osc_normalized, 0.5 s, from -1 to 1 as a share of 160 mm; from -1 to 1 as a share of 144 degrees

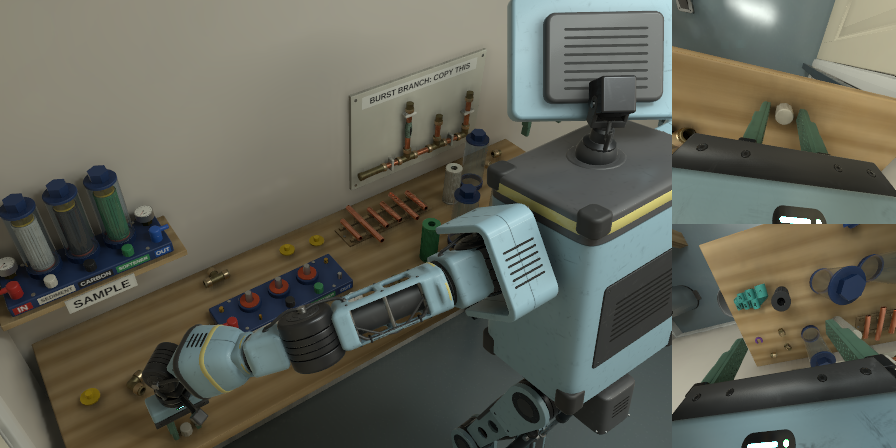R 402 -331 272, 0 1 -100, 0 100 1, 110. L 252 797 17, -2 1 -100, 1 100 1, 38. Base. Camera -504 876 1190, 64 -39 -67, -54 -84 -2

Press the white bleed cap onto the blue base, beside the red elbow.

[0.000, 0.000, 0.000, 0.000, 0.000, 0.000, -1.00, 0.002, 0.001, -0.003, 0.000, 0.000, 0.000, 1.00, 0.000, 0.000, 0.000]
